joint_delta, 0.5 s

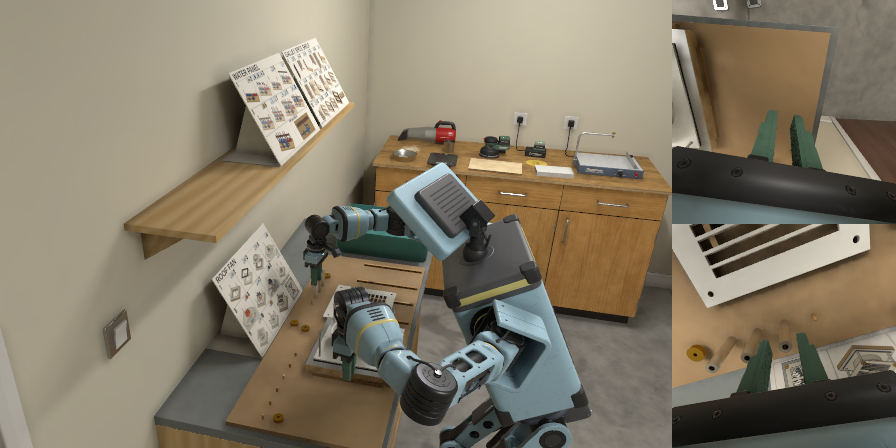R joints 117 43 -88 74 90 -92 44, 607 -321 93, 1 1 -100, 22 98 1, 30. L joints 136 60 -94 118 104 -97 42, 428 281 182, 1 1 -100, 29 96 1, 17. Torso joints 412. Base. Camera 330 1455 1141, 11 -90 -42, -99 -12 2

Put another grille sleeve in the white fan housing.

R467501498501484530500500 B500500500
